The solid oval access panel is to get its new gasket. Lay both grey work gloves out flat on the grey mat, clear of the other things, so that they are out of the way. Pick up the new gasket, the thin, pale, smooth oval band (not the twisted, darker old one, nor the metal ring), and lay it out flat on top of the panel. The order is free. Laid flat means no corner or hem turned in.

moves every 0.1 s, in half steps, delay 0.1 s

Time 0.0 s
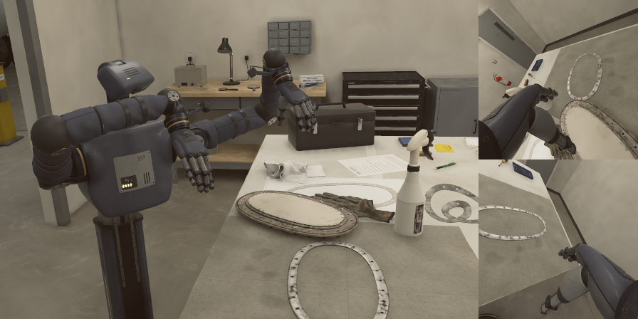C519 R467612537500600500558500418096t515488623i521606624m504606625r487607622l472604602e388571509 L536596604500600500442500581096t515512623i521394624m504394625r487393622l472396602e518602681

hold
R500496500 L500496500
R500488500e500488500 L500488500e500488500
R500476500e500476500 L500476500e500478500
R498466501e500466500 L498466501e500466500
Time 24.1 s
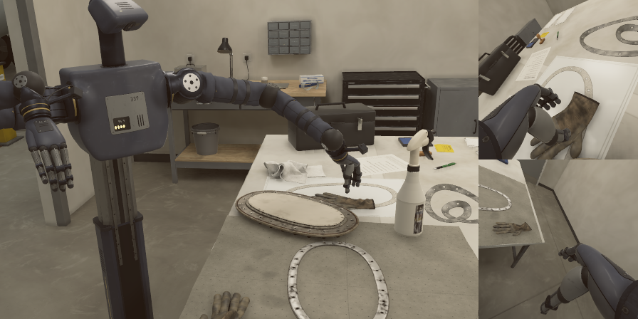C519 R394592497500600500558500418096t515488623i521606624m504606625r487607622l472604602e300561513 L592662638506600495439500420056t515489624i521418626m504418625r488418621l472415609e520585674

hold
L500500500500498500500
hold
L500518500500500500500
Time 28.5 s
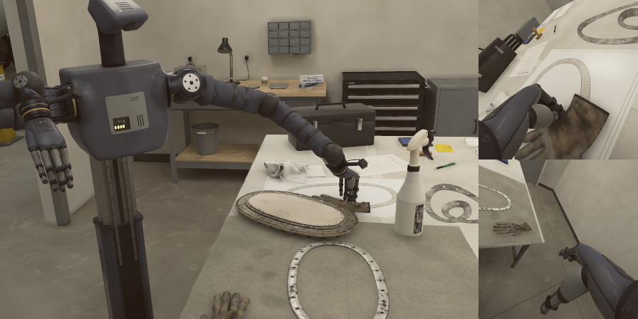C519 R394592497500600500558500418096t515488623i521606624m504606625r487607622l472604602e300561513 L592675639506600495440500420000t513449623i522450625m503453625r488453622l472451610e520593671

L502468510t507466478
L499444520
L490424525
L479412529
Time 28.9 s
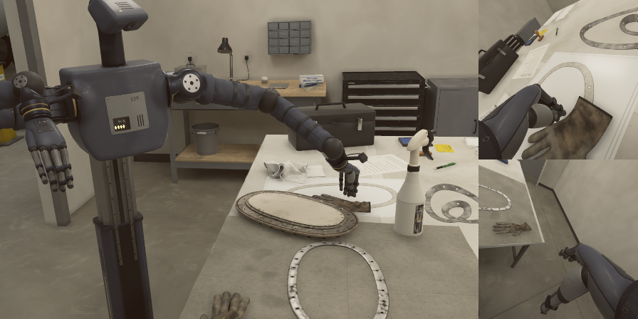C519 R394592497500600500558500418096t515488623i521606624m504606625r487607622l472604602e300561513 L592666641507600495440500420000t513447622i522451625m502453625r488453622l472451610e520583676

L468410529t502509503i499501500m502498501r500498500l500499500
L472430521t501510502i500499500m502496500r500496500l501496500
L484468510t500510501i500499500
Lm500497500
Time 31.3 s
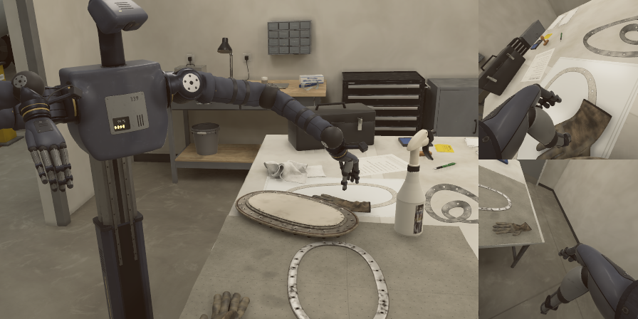C519 R393592497500600500558500418096t515488623i521606624m504606625r487607622l472604602e300561513 L591661637505600500441502419067t513495624i522413627m503412626r487412622l473413610e520588673

L506532487i499499498e504526475
L505532492t502499501i499501499m501500500
L504530494t501499501
L501528497
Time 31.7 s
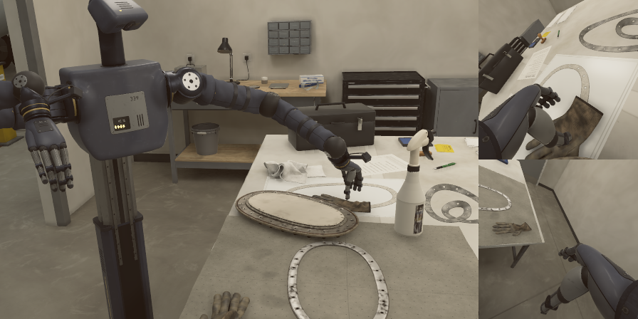C519 R394592497500600500558500418096t515488623i521606624m504606625r487607622l472604602e300561513 L592668634505600500442503419067t515494624i521413625m504412625r487412622l473413610e521594668

L501524497
L500522500
L500518500
L500516500
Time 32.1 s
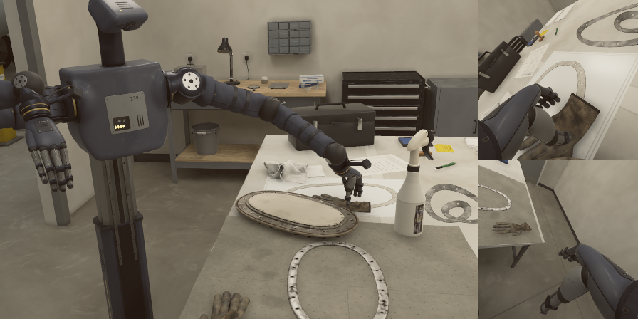C519 R394592497500600500558500418096t515488623i521606624m504606625r487607622l472604602e300561513 L592673634505600500442503419066t515494625i521413625m504412625r487412622l473413610e520597666

L500512500
L500508500
hold
hold
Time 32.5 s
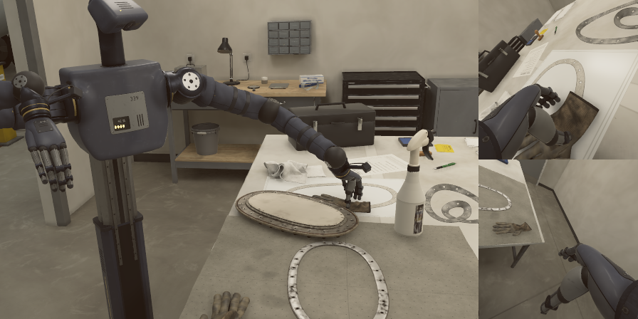C519 R394592497500600500558500418096t515488623i521606624m504606625r487607622l472604602e300561513 L592675634505600500442503419066t515494625i521413625m504412625r487412622l473413610e520598666

hold
hold
hold
L499502498
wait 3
L500502500
L500504500
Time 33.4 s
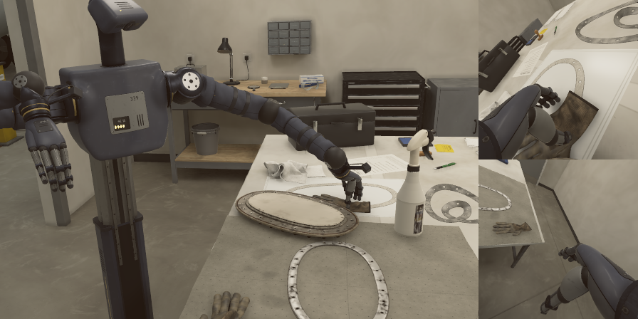C519 R394592497500600500558500418096t515488623i521606624m504606625r487607622l472604602e300561513 L592675634505600500442503419066t515493625i521413625m504412625r487412622l473413610e520598665

L500506500
hold
L500502500
L500502500
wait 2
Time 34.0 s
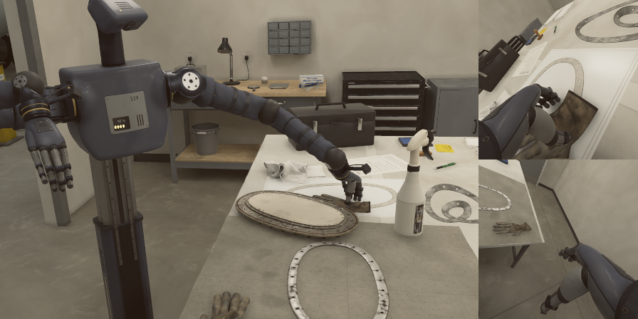C519 R393592497500600500558500418096t515488623i521606624m504606625r487607622l472604602e300561513 L593676634505600500442503419066t515493625i521413625m504412625r487412622l473413610e520599665

L500504500t501501500
Lt501497500i500504500m500504500r500504500l499500499
L500504500t500496500i500505500m500505500r500505500l499501499
Li500505500m500505500r500505500l499501499
Lt500496500i500505500m500505500r500505500l499499499
Lt500496500i500505500m500505500r500505500l499497498
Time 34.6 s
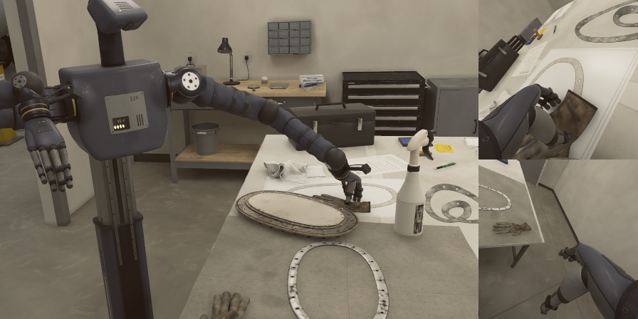C519 R393592497500600500558500418096t515488623i521606624m504606625r487607622l472604602e300561513 L592676634505600499441502419059t514492624i521419625m504418625r487418622l473418611e520599665

Lt501495500i500505500m500505500r500505500l499497498
Li500505500m500505500r500505500l499492498
Lt501495500i500505500m500505500r500505500
Li500505500m500505500r500505500
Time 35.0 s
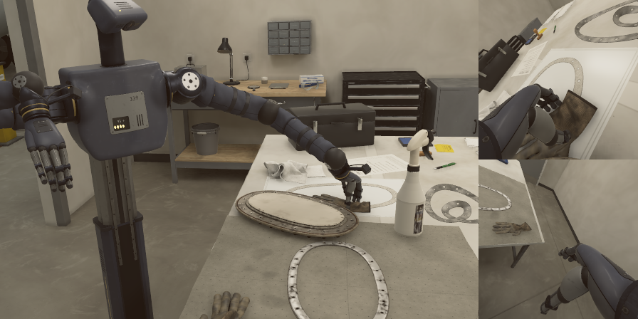C519 R393592497500600500558500418096t515488623i521606624m504606625r487607622l472604602e300561513 L592676634505600499441502419052t514491624i521424625m504424625r488424622l472412610e520599665

Lt501494500i500505500m500505500r500505500
Li500505500m500505500r500505500
Li500506500m500505500r500505500
Lt501494500i500506500m500505500r500505500
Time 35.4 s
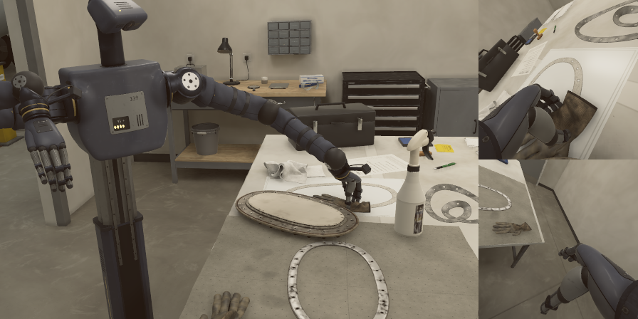C519 R393592497500600500558500418096t515488623i521606624m504606625r487607622l472604602e300561513 L592676634505600499441502419045t514489624i521429626m504430625r488430622l472410609e520599665

Li500506500m500505500r500505500
Lt500494500i500507500m500505500r500505500
Lt500494500i500507500m500505500r500505500
Lt501493500i500507500m500506500r500505500
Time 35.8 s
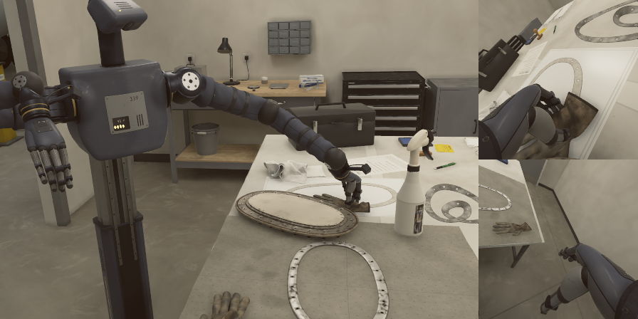C519 R393592497500600500558500418096t515488623i521606624m504606625r487607622l472604602e300561513 L592676634505600499441502419037t514488624i521436626m504436626r488436622l472410609e520599665

Lt501493500i500508499m500506500r500505500
Lt501493500i500508499m500506500r500505500
Lt501493500i500508499m500506500r500506500
Lt501492500i500506500m500506500r500506500
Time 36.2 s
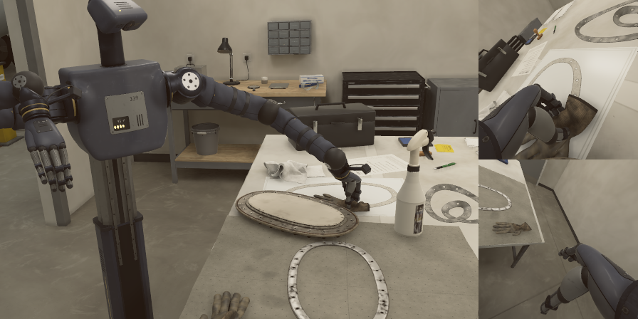C519 R393592497500600500558500418096t515488623i521606624m504606625r487607622l472604602e300561513 L592676634505600499441502419027t514485625i522444626m504443626r488442622l472410609e520599665

Lt501492500i499506500m500506500r500506500
Lt501492499i499506499m500506499r500506499
Lt501496499i500507498m500506499r500506499
Lt501495499i500503499m500502499r500507499
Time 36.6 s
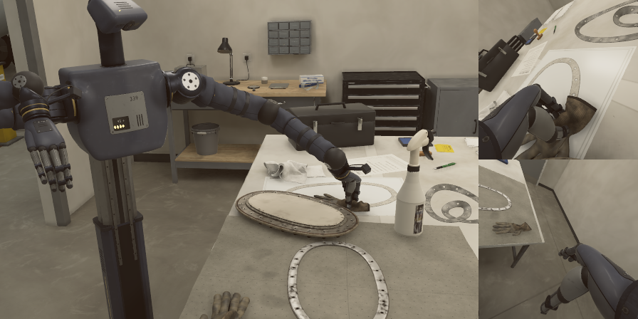C519 R393592497500600500558500418096t515488623i521606624m504606625r487607622l472604602e300561513 L592676634505600499441502419016t514481624i521450625m504450625r487448622l472410609e520599665

Lt502480496i499509496m500503498r500505500
Lt504464489i498516492m500506495l501501500
Lt505456482i497521489m500510494l501502501
Lt505464483i498519489m501509495
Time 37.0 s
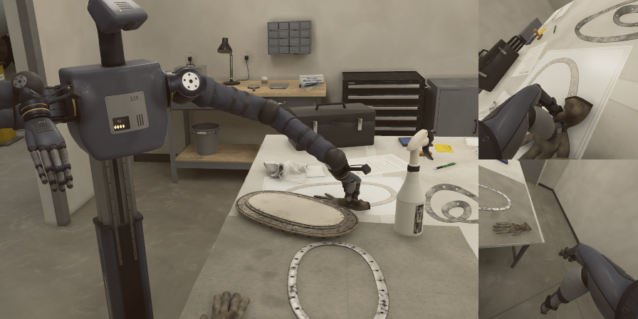C519 R393592497500600500558500418096t515488623i521606624m504606625r487607622l472604602e300561513 L592676634505600500441503419000t515469623i520454624m504454622r487453622l472411609e520599665

Lt505465484i498521489m501508497l500502501
L501498502t505465483i497522488m502509497
L506480511t505464483m502510496l500501500
L513460523t506463482l500499500
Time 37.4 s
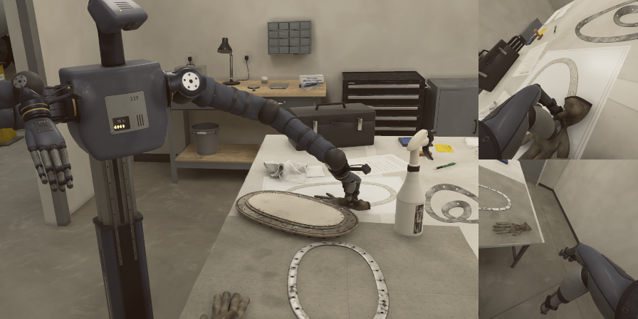C519 R393592497500600500558500418096t515488623i521606624m504606625r487607622l472604602e300561513 L593675635505600500442503419000t515467623i521454624m505455624r487453622l472413610e520598666

L512436532t506462481
L501418538
L487408539
L476414532
